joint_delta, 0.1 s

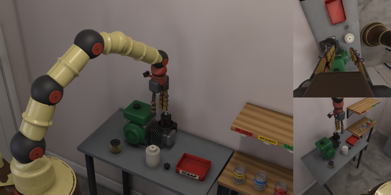R joints 2 30 18 76 0 55 83, 708 -27 308, 0 0 -100, -100 -7 0, 56. Torso joints 331. Camera -454 -1113 1483, 58 58 -57, 70 -71 -1

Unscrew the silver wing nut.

R490562466417499556775500
